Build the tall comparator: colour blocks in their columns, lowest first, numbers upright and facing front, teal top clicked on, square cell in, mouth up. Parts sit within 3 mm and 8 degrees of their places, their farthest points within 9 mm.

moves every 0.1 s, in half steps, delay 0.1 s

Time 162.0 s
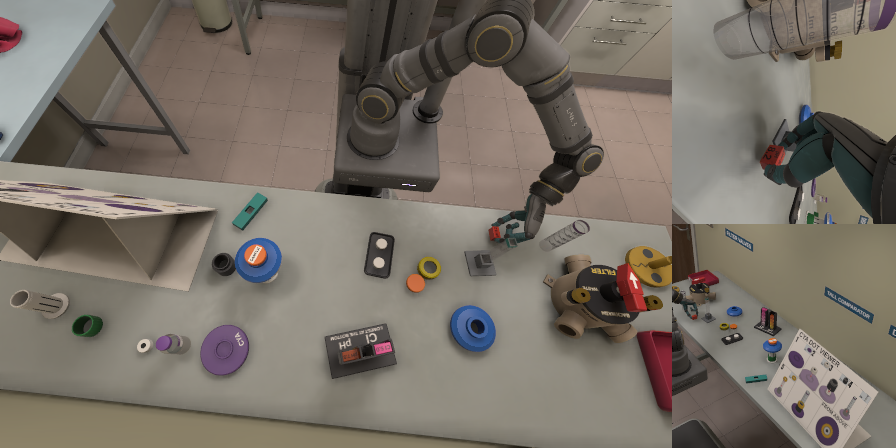C565 R605662318442582503495500400014t513519604i513556605m506537554e573579374

R500368467500472500500
R499362454500464500500
R498362442500460500500
R497368431500458500500
R495372422498458500500
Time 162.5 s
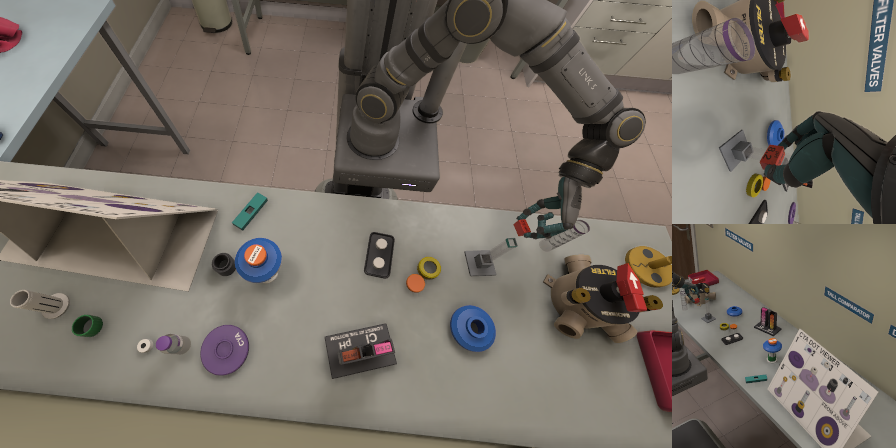C565 R605636310443582492515501401015t513519604i513556605m506538553e562571377

R489378413498456500500
R484384407498456500500
R475392401500452500500
R468402397500450500500
R456416394498450500500
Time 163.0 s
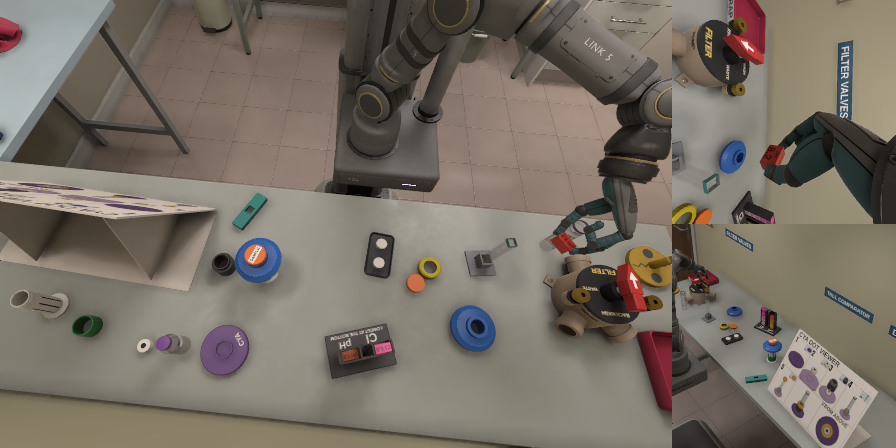C565 R603613292449582475544501410015t513519604i513556605m506538553e554568377

R448428394498448500500
R437444399498448500500
R425460405498448500500
R413478412498448500500
R405492420498448500500
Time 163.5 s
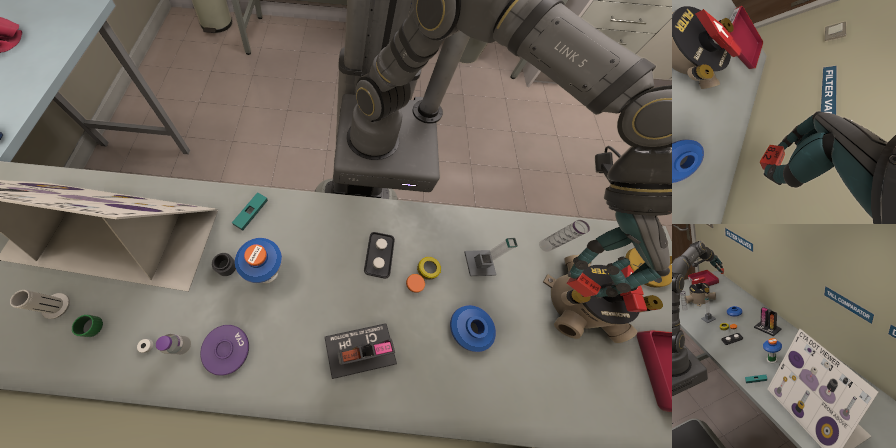C565 R593601272461582459573501431015t513519604i513556605m506538553e548567373

R392506428498448500500
R384520436498448500500
R375534446498448500500
R369544455498448500500
R365550464498448500500
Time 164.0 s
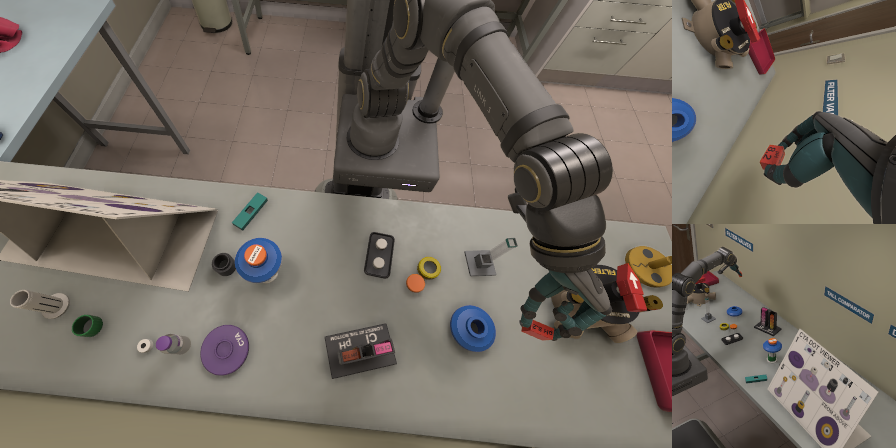C565 R572604258477582448592501460015t513519604i513556605m506538553e539568367

R361556469498448500500
R360560475498448500500
R360562481498448500500
R361566488498448500500
R362566492498450500500
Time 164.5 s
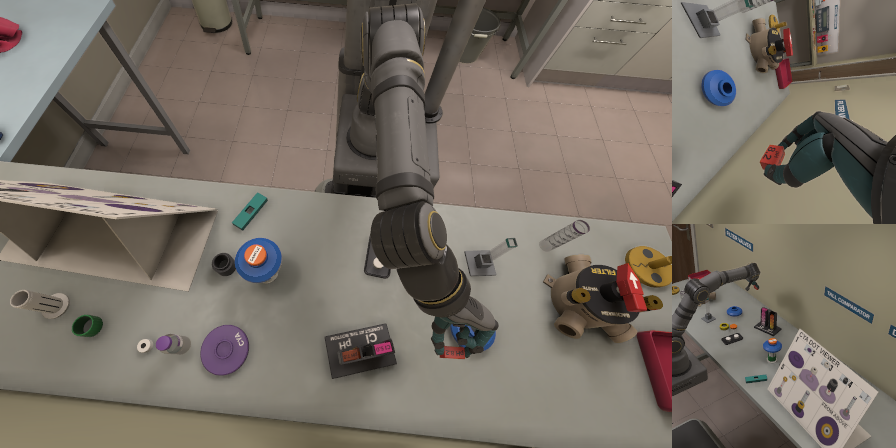C565 R545616252497582443600500495015t513519604i513556605m506538553e526574357

R363570496500460500500
R368568500500472500500
R386564502
R406554503
R435540502500498500500
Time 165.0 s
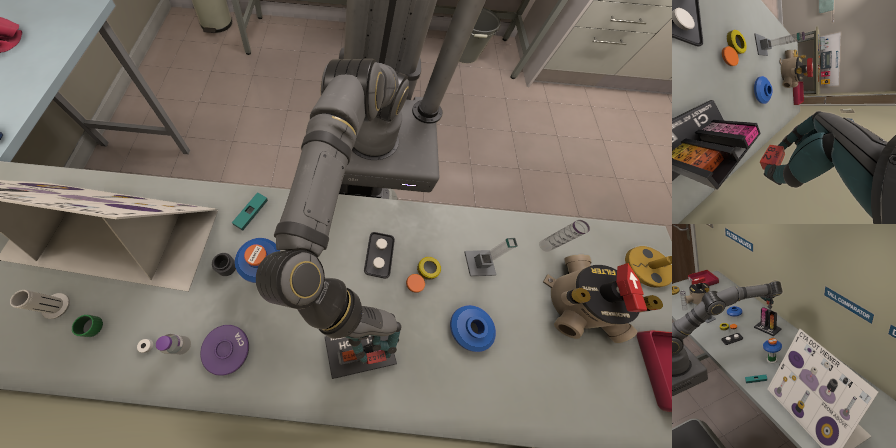C565 R520629252510582443598500517015t513519604i513556605m506538553e512587347

R460526502
R481514501
hold
hold
hold
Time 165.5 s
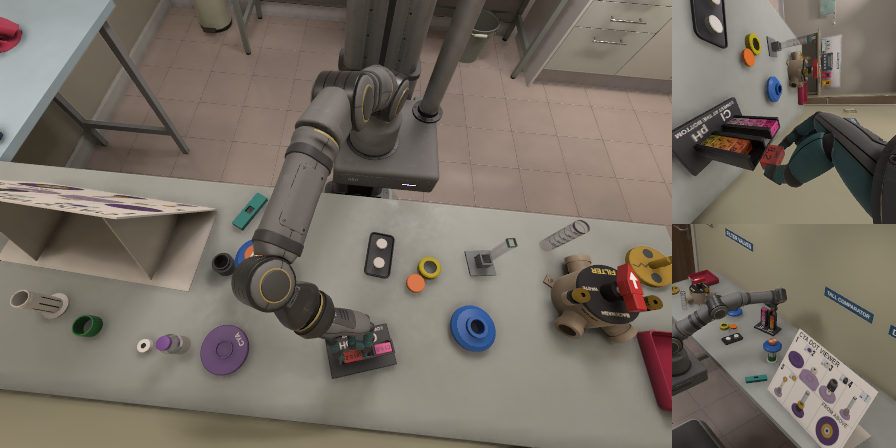C565 R513634252510582443598500518015t513519604i513556605m506538553e508591345

hold
Rt502514497
hold
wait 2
R500508502
R499518504498498500500
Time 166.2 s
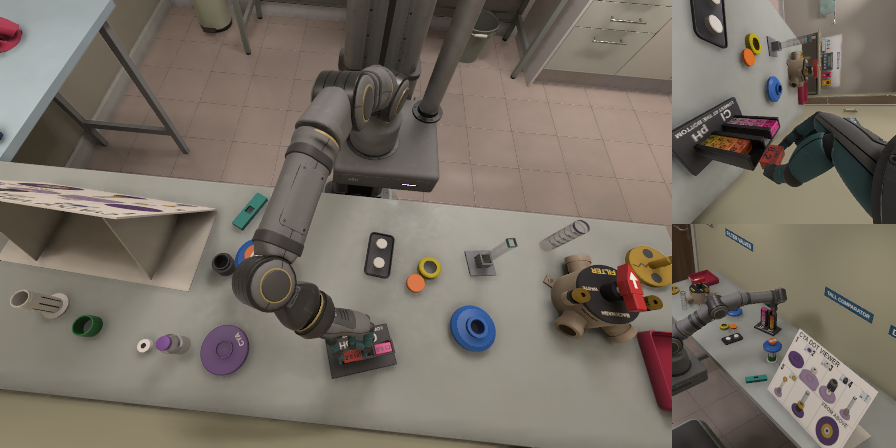C565 R513634252510582443598500518015t514519604i513556605m506538553e508591345

R499522504
R500520502
R500516500
R498512500
hold
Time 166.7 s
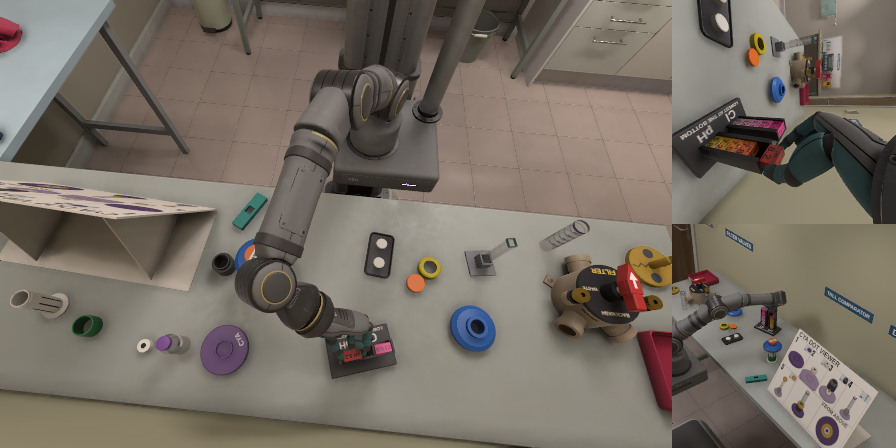C565 R513637252511581443598500519015t514519604i513556605m506538553e508591346

hold
R500502500
hold
hold
hold
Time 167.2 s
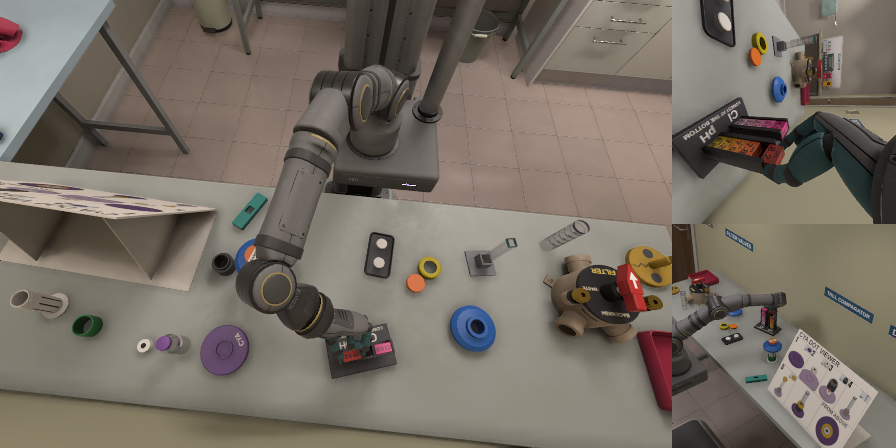C565 R513638252511581443598500519015t514519604i513556605m506538553e507591345

Rt500511497i501490497
Rt500504499i500496499
Rt500499500i500501500
Rt500499500
Rt500498500i500502500
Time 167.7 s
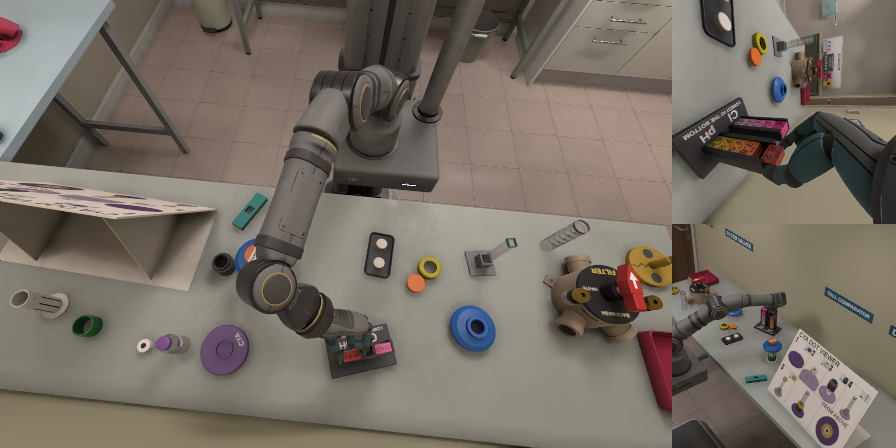C565 R513638252511581443598500519017t514518604i512557606m506538553e507591345

Rt500498500i500502500
Rt500494500i500507500m500500501
Ri501508500m500499505
Rt499497500i500506500m500498506
Rm500499506
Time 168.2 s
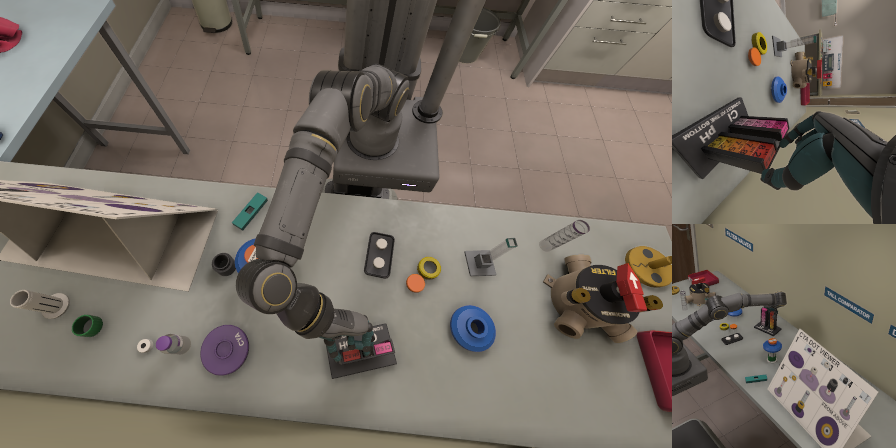C565 R513638252511581443598500519026t513512604i513565606m506536557e507591345

Rm499500505
Rt500501500
Rm500501503
hold
Rm500500501
hold
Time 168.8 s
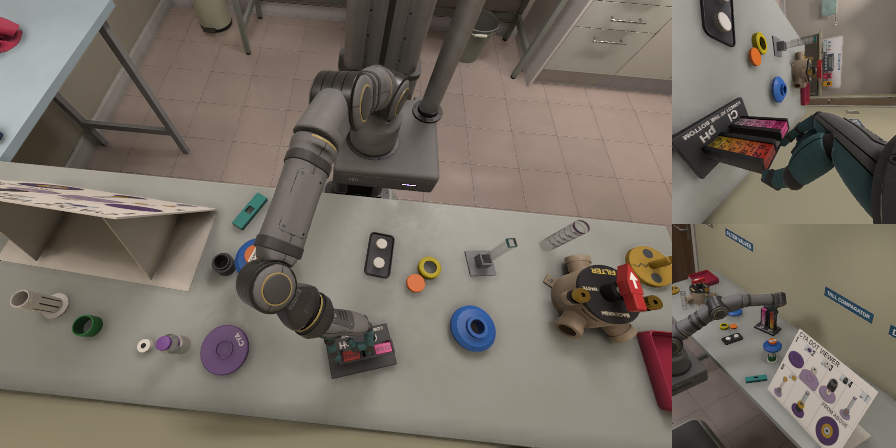C565 R513638252511581443598500519026t513513604i512566606m505537562e507591345

hold
R500490502t500497500i500502500
R499478504
R494452515500504500500e510472517
R486430532500508500500t500499500e512454534
R465418557500512500500e511436556
R443418578500514500500
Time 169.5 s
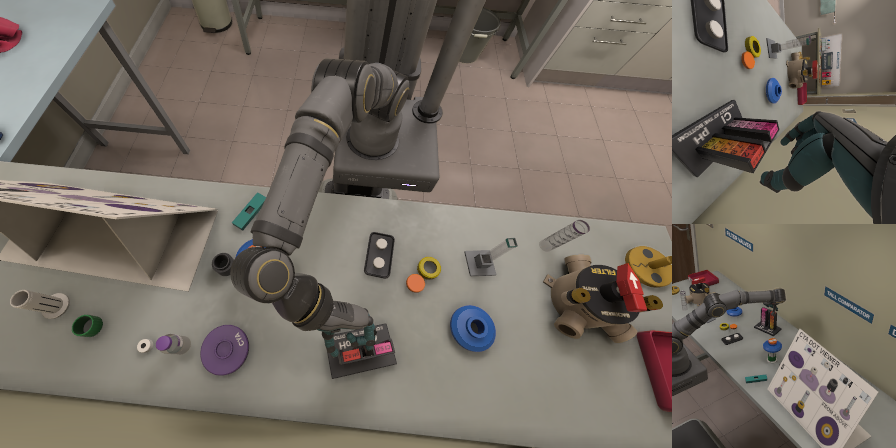C565 R512631255509581442599500516029t513511604i512567606m505537562e508588348

R424422588500512498500
R419430585
R430442565500506500500
R448458545
R469476525
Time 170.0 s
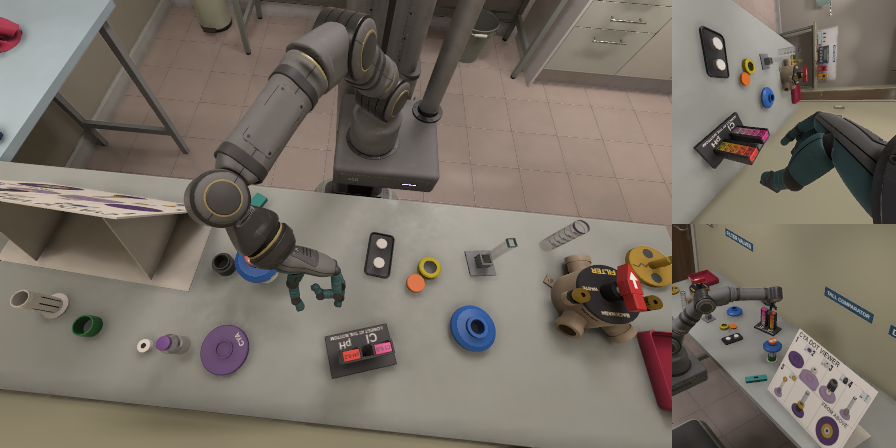C565 R497616271505581441600500509029t513511604i512567606m505537562e508577361

hold
R495496505
hold
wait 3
R500506498502500499500
R502514499504498499500e486508499
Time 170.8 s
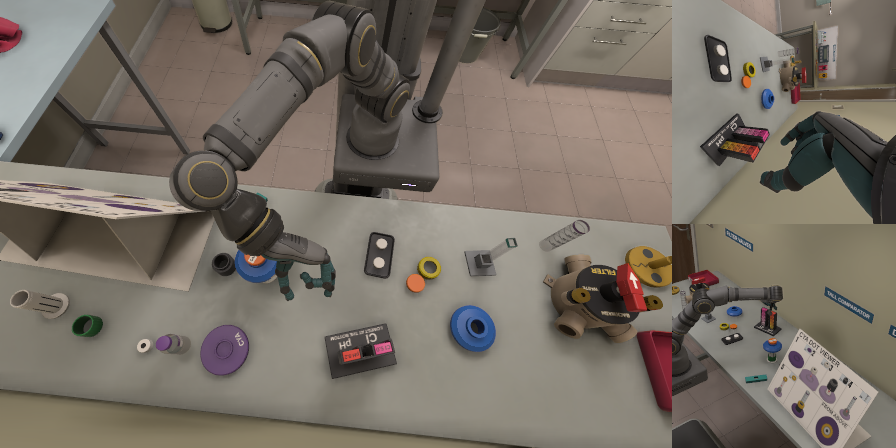C565 R496614273505581442600500509029t513511604i512567606m505537562e508577362

R506524500509498498500e477514500
R509528498509496498500e466518504
R508526500509498498500e461520509
R506516500e453520513
R502502500e452520519
